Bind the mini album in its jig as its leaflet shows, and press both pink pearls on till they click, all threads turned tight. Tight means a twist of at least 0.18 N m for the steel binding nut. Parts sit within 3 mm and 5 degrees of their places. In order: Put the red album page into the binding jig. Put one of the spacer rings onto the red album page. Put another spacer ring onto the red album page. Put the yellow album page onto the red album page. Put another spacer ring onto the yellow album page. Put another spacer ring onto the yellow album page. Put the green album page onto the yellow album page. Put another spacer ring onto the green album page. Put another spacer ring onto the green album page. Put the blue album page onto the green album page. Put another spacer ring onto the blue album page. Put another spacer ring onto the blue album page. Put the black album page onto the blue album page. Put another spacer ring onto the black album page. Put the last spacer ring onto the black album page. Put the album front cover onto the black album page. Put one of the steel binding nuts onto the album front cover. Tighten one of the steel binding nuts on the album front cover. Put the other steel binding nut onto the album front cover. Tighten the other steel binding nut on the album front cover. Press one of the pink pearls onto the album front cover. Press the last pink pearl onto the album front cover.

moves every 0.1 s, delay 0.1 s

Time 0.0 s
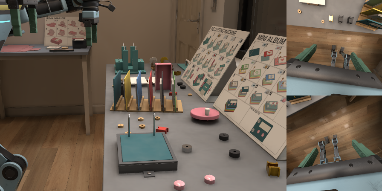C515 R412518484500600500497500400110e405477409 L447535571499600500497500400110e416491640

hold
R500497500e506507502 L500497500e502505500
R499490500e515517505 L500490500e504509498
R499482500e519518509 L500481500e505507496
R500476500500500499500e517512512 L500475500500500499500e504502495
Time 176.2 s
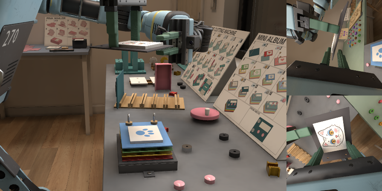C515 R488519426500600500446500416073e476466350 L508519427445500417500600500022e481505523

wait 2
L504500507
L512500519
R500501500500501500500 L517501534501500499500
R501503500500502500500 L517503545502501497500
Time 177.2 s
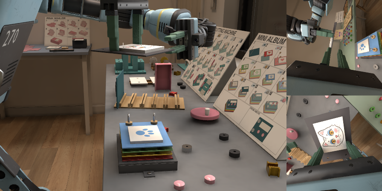C515 R489521426500600500441500419073e477467350 L514523452442509419509599505022e481503535

R504512499500508499500 L484516557507508487500e488486541
R504512499500508500500 L484517557507508487500e487485538
R504512499500508500500 L484516557507507487500
R504512500500508500500 L484516558508507488500
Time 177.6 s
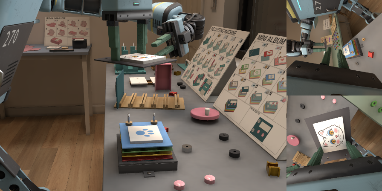C515 R491527426500600500431501427073e477470349 L507530477438529427529595512022e475498554

R504512500500508500500 L484516558508508488500
R504512499500508500500 L484516557507508487500
R504512498500508500500e501502501 L485516557507508487500e476488531
R503512499500508500500 L485516558508507487500e476488529
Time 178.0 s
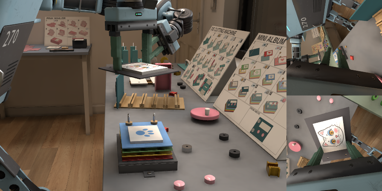C515 R492532425500600500423500436073e478472349 L500536502438548438548586518022e467494569

R503512500500507500500 L486515558507507487500e474491528
R504512499500507500500 L486515558507507488500e473494526
R504512499500508500500 L486515558508508488500e472494524
R504512499500508500500 L486515558508508488500e469494523
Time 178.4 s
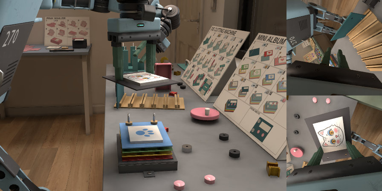C515 R494538425500600500416500446073e478474350 L494543528443565450566572520022e455490582

R504513499500508500500 L486515557507507488500e468498522
R504512499500508499500 L487514557507507487500e468496520
R504512499500508499500 L486515558507507487500
R504511499500508500500 L486514558507507488500
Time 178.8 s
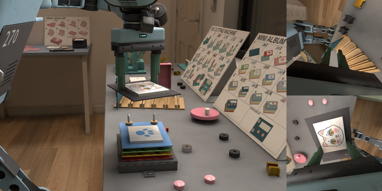C515 R496543425500600500410500457073e479477350 L488550553453580463581556519022e441488592

R504512499499508500500 L487515558508507488500
R504512499500508500500 L488514558508507487500
R504512499500508500500 L487514558507507487500
R504512499500508500500 L487514557507507488500
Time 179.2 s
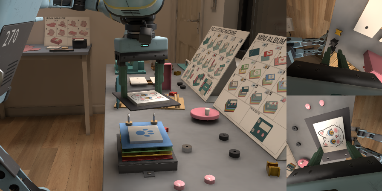C515 R497548424500600500405500468073e480479350 L483556579467591477592537515022e426489599

R504512500500508500500 L487514557508507488500
R504512499500508500500 L487513558508507487500
R504512499500508500500 L487513557507507487500
R503511499500507500500 L487513556507507488500
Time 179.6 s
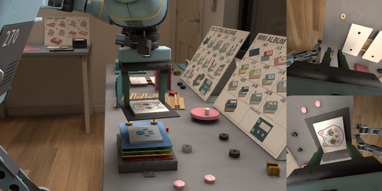C515 R499554424500600500402500480073e480482351 L477562604483598489598518508022e412490602

R503511500500506500500 L489511548506506489500
R503511500500505500500 L493507535505504492500
R502508499 L496504521503502495500
R501503499500501499500
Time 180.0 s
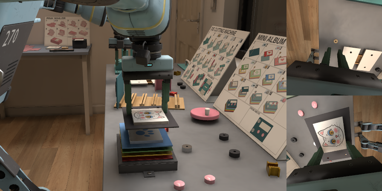C515 R501559424500600500401500490073e481485352 L473567625498600499600502500022e403490603

L500500502
R499500500 L500500500
hold
hold
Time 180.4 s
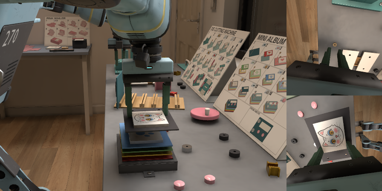C515 R501559424501600500400501490073e481486351 L472567627500600499600500499022e403490603

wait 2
R498502506500500501500
R495504512501499501500e505500509
R494505514
R495504512
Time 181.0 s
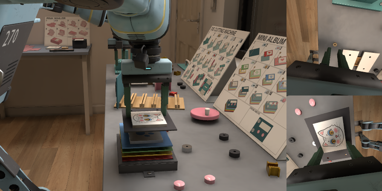C515 R500560426500600500401500490073e482486353 L472567627500600500600500499022e403490603

R497504507
R500505502
R500506500
R500506500
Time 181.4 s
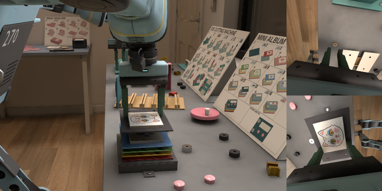C515 R498562429500600501401500490073e483487356 L472567627500600499600500499022e403490603

R500511500
R500516500
R500512500
R500504500
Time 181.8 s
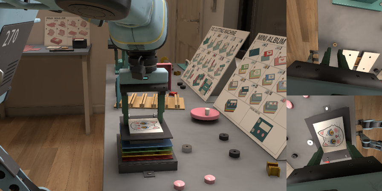C515 R498567430499600501401500490073e484490357 L472567627500600499600500499022e403490603

hold
hold
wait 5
R500500500500499500514 L501512499501498500512
L503525498501495500500
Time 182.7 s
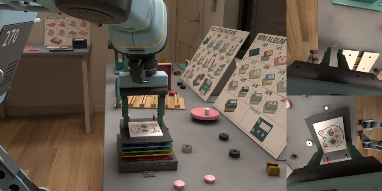C515 R498568430500600501401500490073e484490357 L472567627500600499600500499022e403490603

L503533498500494500500
R500498500 L502534498500495500500
R500487500 L501528498500497500500
R500474500 L500520500e510501499
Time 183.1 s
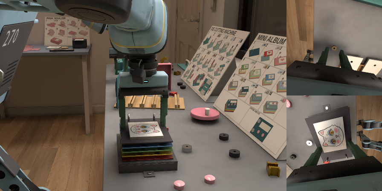C515 R498568430500600501401500489087e484490357 L473580626500600500600500507034e408493602

R500464500 L500511500
R500463500
R500477500500501501500
hold
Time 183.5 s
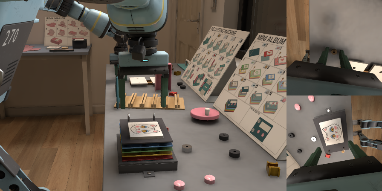C515 R498554429500600501401500489087e483483355 L473586626500600500600500508034e411493602

hold
hold
hold
L500500500500500500466
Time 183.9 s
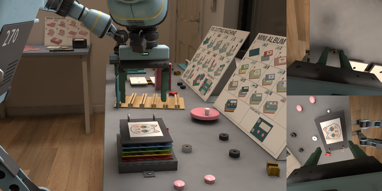C515 R498553429499600501401499490087e483482355 L473586626500600500600500508034e411493602

hold
hold
hold
hold
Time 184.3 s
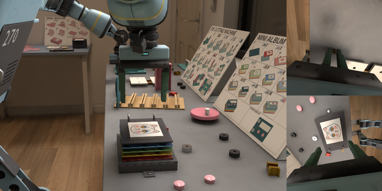C515 R498553429499600501401499490087e483483355 L473586626500600500600500508017e411493602

hold
L500484500
L500467500
L500453500
L500445500
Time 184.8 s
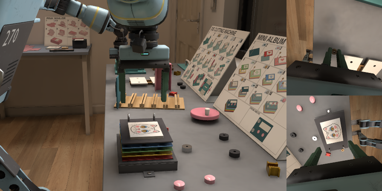C515 R498553430499600501401499490087e483483355 L473576626500600500600500508017e407492602

L500441500
L500441500
L500441500
L500442498500499501500
